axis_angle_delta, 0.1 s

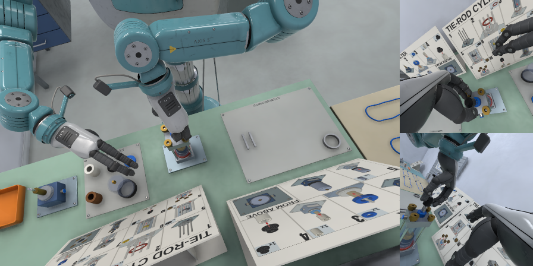R 524 -1 203, 4 47 -88, 44 78 44, 96, tips 15 -12 123, 21 106 124, 4 106 125. L 430 103 205, -22 -26 -94, -61 -72 34, 31, tips 15 -23 124, 24 -70 125, 7 -70 125. Base. Camera 658 256 669, -42 -15 -90, -14 99 -10

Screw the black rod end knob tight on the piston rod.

right position: 0.0 0.0 0.0; thumb: 0.0 0.0 0.0; index: 0.0 0.0 0.0; middle: 0.0 0.0 0.0
left position: 0.0 0.0 0.0; rotation: -0.09 0.13 -0.99 0.2; gripper: 2.2; thumb: 0.0 -0.5 0.0; index: 0.0 0.5 0.0; middle: 0.0 0.5 0.0
base: 0.0 0.0 0.0
